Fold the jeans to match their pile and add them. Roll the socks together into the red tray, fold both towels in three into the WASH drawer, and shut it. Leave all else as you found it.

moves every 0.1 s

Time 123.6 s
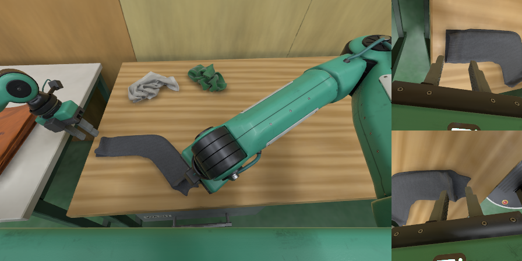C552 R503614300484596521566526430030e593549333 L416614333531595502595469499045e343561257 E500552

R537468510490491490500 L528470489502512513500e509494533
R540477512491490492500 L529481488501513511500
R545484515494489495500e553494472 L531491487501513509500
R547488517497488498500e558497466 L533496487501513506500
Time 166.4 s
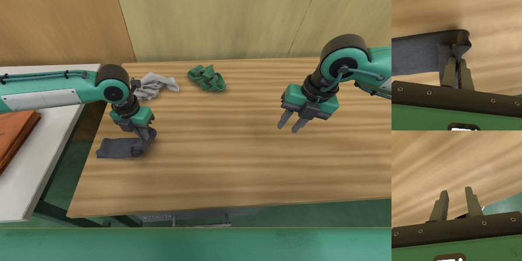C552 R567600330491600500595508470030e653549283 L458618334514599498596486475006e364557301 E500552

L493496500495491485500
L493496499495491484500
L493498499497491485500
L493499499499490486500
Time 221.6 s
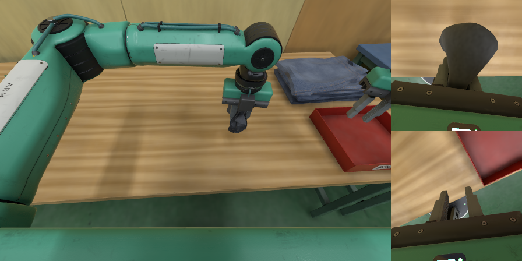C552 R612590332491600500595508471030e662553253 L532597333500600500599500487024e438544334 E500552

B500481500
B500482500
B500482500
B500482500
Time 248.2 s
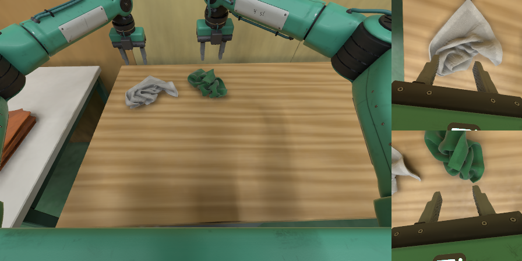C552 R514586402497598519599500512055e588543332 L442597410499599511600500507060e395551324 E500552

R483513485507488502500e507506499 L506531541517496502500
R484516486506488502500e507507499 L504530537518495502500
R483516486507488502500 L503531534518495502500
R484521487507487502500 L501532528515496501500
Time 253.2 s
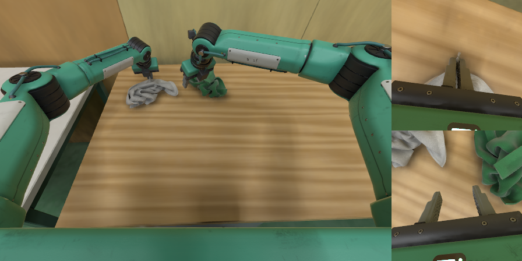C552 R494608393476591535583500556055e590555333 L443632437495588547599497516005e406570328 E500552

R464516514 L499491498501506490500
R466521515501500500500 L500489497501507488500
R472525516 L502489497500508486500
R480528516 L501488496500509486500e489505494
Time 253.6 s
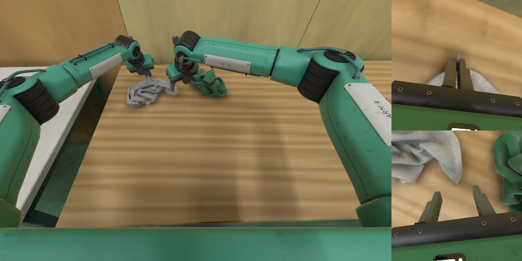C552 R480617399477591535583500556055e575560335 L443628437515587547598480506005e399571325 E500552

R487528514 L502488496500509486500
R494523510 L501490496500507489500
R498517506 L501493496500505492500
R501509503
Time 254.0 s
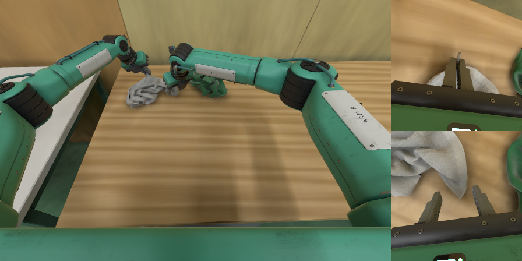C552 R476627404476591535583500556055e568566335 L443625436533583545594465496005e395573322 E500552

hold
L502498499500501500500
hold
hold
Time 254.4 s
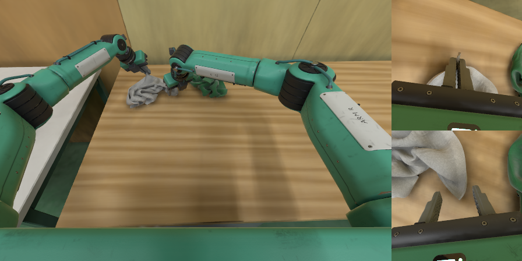C552 R476628405476591535583500556055e568566335 L443624436535583544593464495005e395574322 E500552

hold
hold
L501499498
L502499497
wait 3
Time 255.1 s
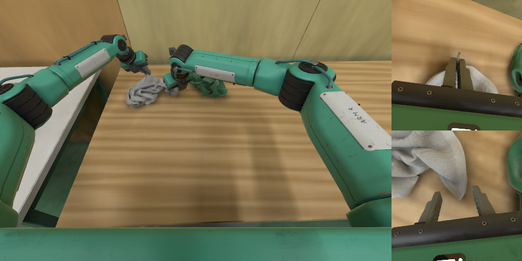C552 R476628405476591535583500556055e568566335 L444624435535583544593464495005e395574322 E500552

R501503499
R501508499
R501511498
R501510499 L501498499
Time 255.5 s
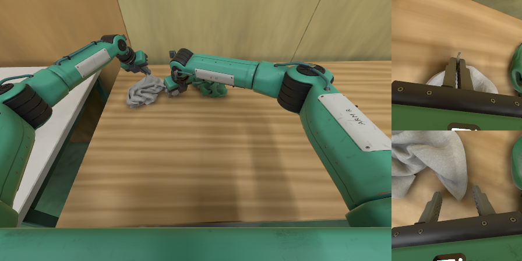C552 R476632405476591535583500556055e567568335 L444624435535583544593464495005e395574322 E500552

hold
R501501499
hold
hold
R497499501500500500477
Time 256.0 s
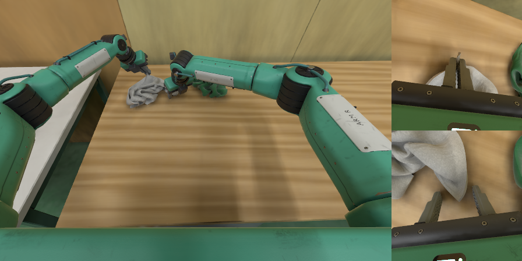C552 R476633405476591535583500556052e567569335 L444624435535583544593464495005e395574322 E500552

R494498504
R495498502
hold
R500499499
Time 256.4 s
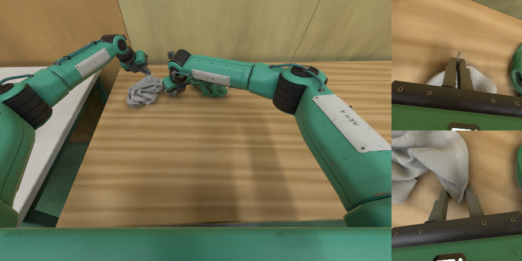C552 R474633406476591535583500556032e565569335 L444624435535583544593464495005e395574322 E500552

hold
hold
hold
R501499498500500500490
R501499498500500500490
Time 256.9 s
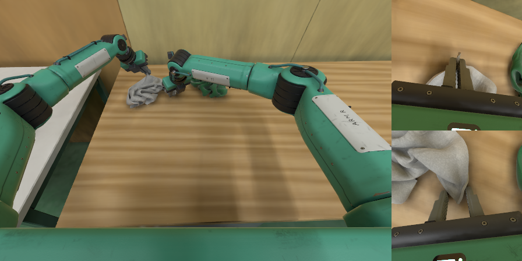C552 R474633406476591535583500556029e564569335 L444624435535583544593464495005e395574322 E500552

R502499499500500500490
R501498499500500500490
R501498499500500500490
R501498499500500500494
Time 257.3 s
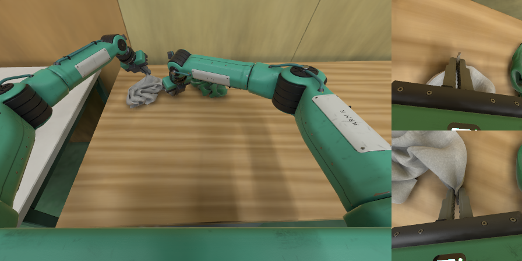C552 R474632406477591535583500556009e564569335 L444624435535583544593464495005e395574322 E500552

R501499499
hold
hold
hold
R501499499500500500490
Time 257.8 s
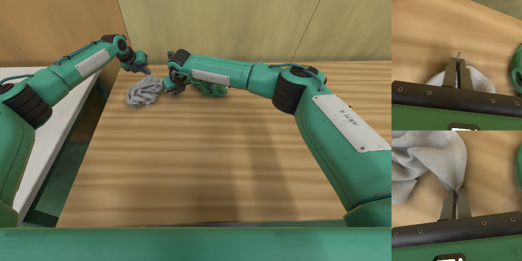C552 R474632406477591535583500556005e564569335 L444624435535583544593464495005e395574322 E500552

hold
hold
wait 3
R506491498 L500491495499498499500
R511481497501500501500 L499482490498497498500
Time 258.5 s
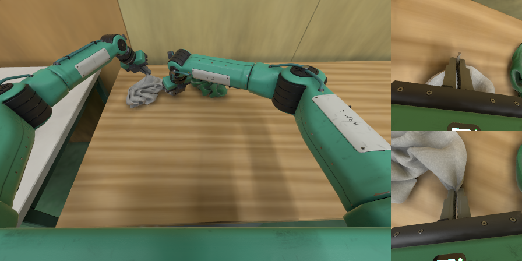C552 R475632406477591535583500556004e565568335 L444623435534583544593463496005e395573322 E500552

R516471495 L499472485497495497500
R519467493500499501500 L498467481497494496500
R520464491499499501500 L498466478496493496500e482484492
R519465490499500501500 L497468476495493497500
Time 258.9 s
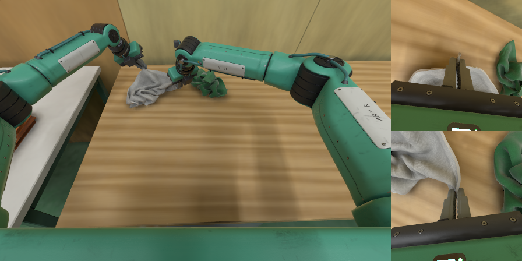C552 R482619404475590535582501557004e575562335 L442611428535583543591459506005e386568318 E500552

R518465488499501501500 L497469474495494497500
R518466486499501502500 L495471472496494497500
R517467483 L495472470496494498500
R516467482499500502500 L496472469496494498500
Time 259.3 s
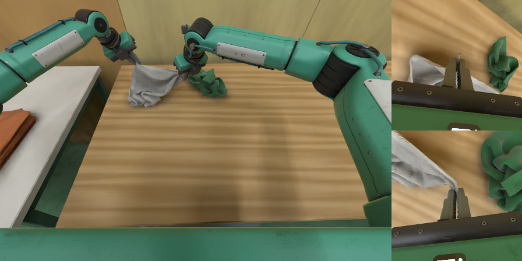C552 R489605398473590534583504556004e586555334 L440599417534585541589457516005e377562312 E500552

R515469481 L496474469496494498500
R515470480499501502500 L495475469496494498500e484487487
R514471480 L494475468496494499500
R513472480498502501500 L494476467496494499500
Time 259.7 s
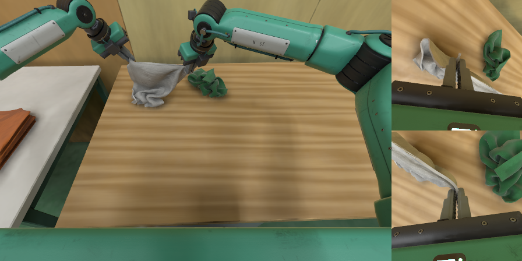C552 R493592390470589534583507556005e594549332 L440588403534586539585454526005e369557306 E500552

R511473480498502501500 L495477466495493500500
R509475480 L495478466495493500500
R509476480498502500500 L496478466495493500500
R508476480 L496480465495493500500
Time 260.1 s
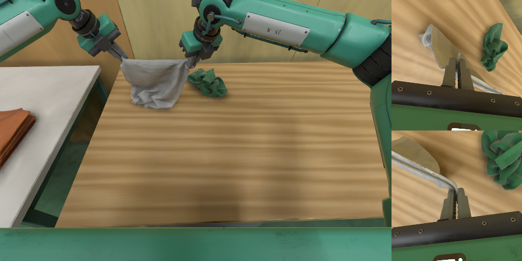C552 R495581382468589532583510555005e599544329 L440579389533587537581454537005e364553299 E500552

R508478480498502500500 L496481465495493500500e489489486
R508479480498503500500 L497481465495493500500
R507480481498503500500 L497483466495493500500
R507483483 L497486469495494501500
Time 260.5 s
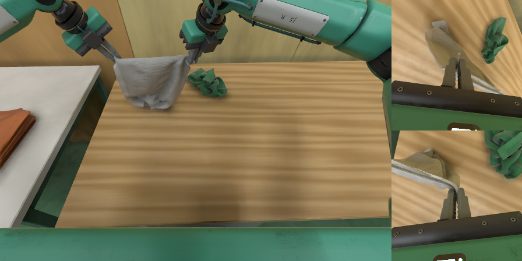C552 R496573374468590530583512554005e602540328 L440573376532588534576455546006e359550293 E500552

R506487486499502499500 L496489475496495501500
R506491491499502499500 L496491482497497501500
R505495496 L497495490498498501500
L497498496
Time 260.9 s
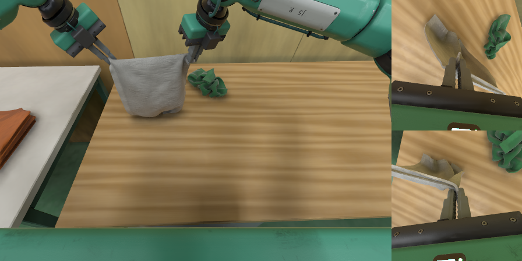C552 R497568369467590529583513554005e603538327 L440569367531590532573456553006e357548291 E500552

hold
R506500501
hold
R506499501e501498500 L496498499e501497501
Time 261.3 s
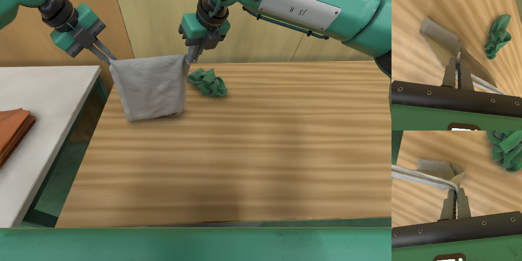C552 R497568368467590529583513554005e603537327 L441569367531590532573456553006e357548291 E500552

R505496501e501495500 L496495500e501494501
R505491501e500491500 L496491500e501490501
R506486501e500487500 L496486500e501486502
R506481502e500482500 L496481499e501481502
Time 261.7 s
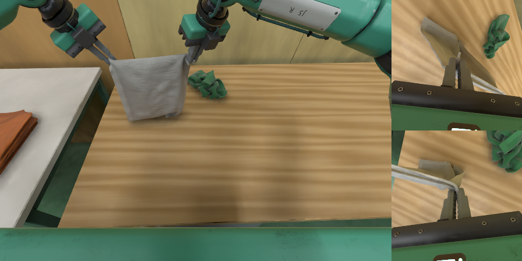C552 R497569368467590529583513554005e603538327 L440569367531590532572456553006e357548290 E500552

R506476502e500478500 L497476499e501477502
R506473501e500476500 L496473499e502476502
R505471501e499474500 L496471500e502475503
R505474501e500475500 L496474500e502475502
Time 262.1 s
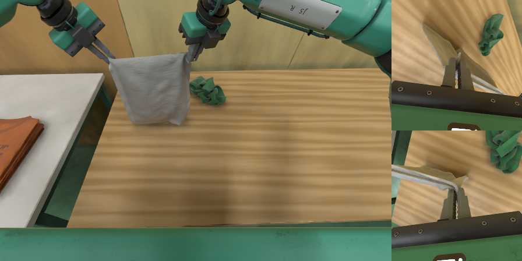C552 R497568368467590529583513554004e602537327 L440568366531590532572456553006e357548291 E500552

R506476502e500477500 L496475500e502476502
R506477502e500478500 L497476500e502477502
R506479501e500479500 L497478500e501479502
R506478501500502499500e500478500 L496479500e501478502
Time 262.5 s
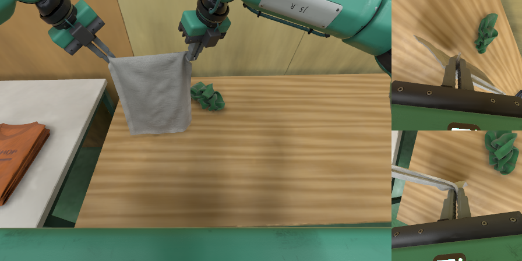C552 R497567368467590529583513554004e603536327 L441567366531590532573456553006e357546291 E500552

R505478501e500478500 L496478499e501478501
R505478502e500479500 L496478500e501478502
R506478501e500479500 L496478500e501478502
R506477501e500478500 L497477500e501477502
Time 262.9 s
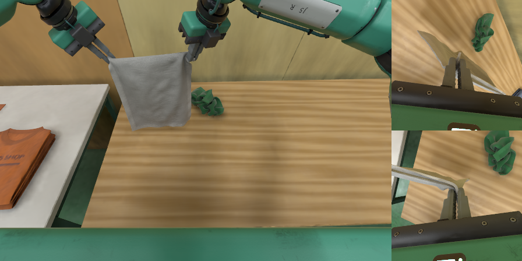C552 R497567368467590529583513553004e603536327 L440568367531590532573456553006e357547291 E500552

R506477501e500478500 L497477499e501477502
R506476501e500477500 L497476499e502477502
R506477501e500477500 L496476500e502477502
R506479501e500479500 L496478500e501478502
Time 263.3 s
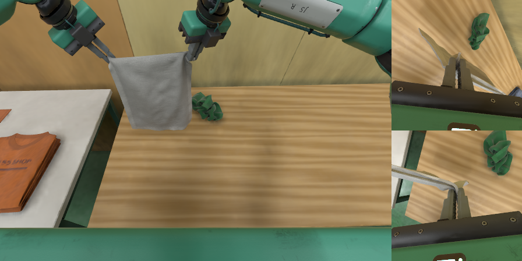C552 R497567368467590529583513553004e603536327 L441567366531590532573456553006e357547291 E500552

R505479502e500479500 L496479500e501478502
R505478502e500478500 L497479499e501479502
R506477501e500477500 L497477499e501477502
R506477501e500477500 L496477499e501477502
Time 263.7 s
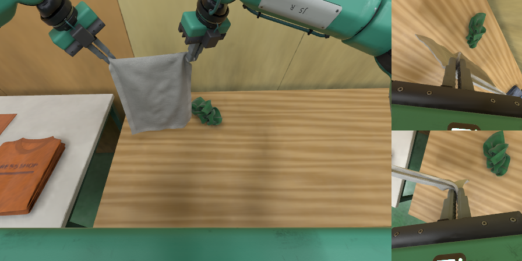C552 R497568368467590529583513553004e603536327 L441568366531590532573456553006e357547290 E500552

R506479501e500478500 L496478500e501477502
R506483501e501480500 L497482500e501479501
R506488501e501487500 L497488500e501485501
R506493502e500493500 L496493500e501492502
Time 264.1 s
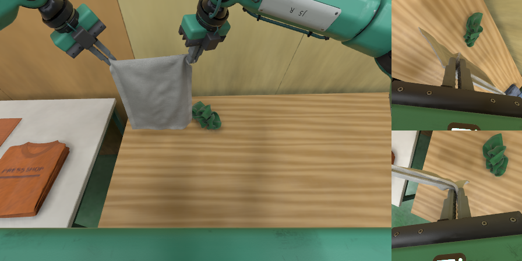C552 R497569368467590529583513553004e603537327 L441569366531590532573456553006e357548290 E500552

L496497500
hold
hold
hold
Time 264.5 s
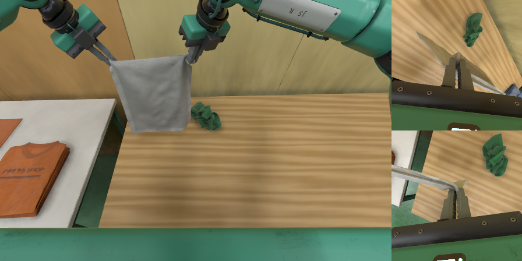C552 R497569368467590529583513553004e603538327 L440569366531590532572456553006e357548290 E500552

hold
hold
hold
B499501500
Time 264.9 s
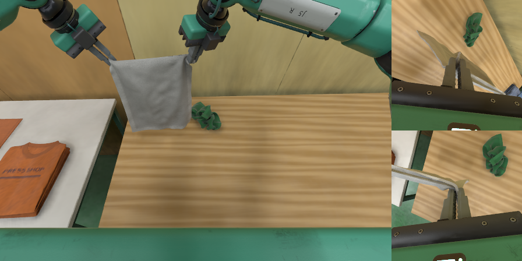C552 R497569368467590529583513553004e603538327 L440569366531590532572456553006e357548290 E500552

B493509502
B484521504
B475533505
B470539506
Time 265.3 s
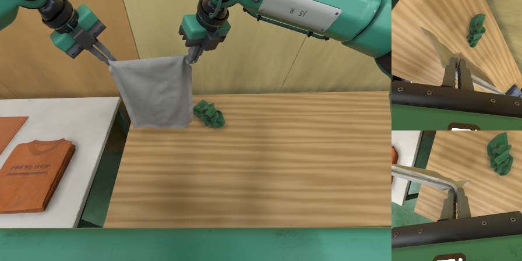C552 R496569368467590528583514553004e601537325 L440569366530590531573457553006e355548288 E500552

B470539507
B476531506
B487518504
hold
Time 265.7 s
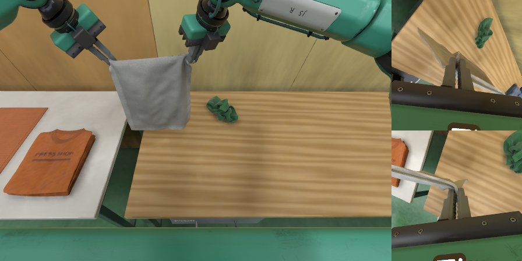C551 R498568369468590529584512554004e606538329 L441569367532589532572455553006e361548293 E500552

hold
R510501504
hold
hold
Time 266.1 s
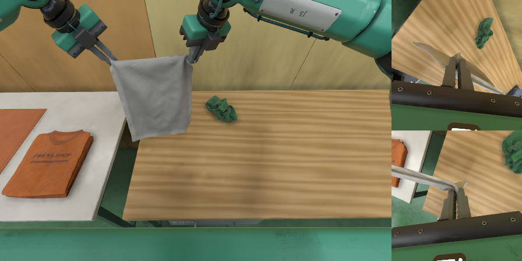C552 R497569368467590528583514553004e601538326 L440569366530590531573457553006e356548289 E500552

hold
L495499499
hold
hold
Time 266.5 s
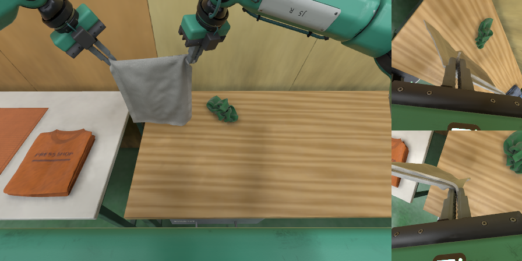C552 R497569368468590529584513553004e604538327 L441569367531590532572456553006e358548291 E500552

hold
R500498497500500500500 L500498497500500500500
hold
R502499499 L498499499
